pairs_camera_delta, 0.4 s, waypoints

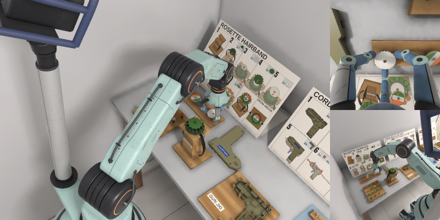R 206 14 1452, 0 65 76, -9 -76 65, 48, tips 0 -32 146, 28 16 146, -28 16 146. Base. Camera 1959, 0 -65 -76

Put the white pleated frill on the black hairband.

position x=-38 y=-37 z=-143 rotation rx=-0.3 ry=+0.4 rz=+0.3 grip=-15 thumb thumb_x=+0 thumb_y=+2 thumb_z=-1 index index_x=-3 index_y=-2 index_z=-1 middle middle_x=+3 middle_y=-2 middle_z=-1
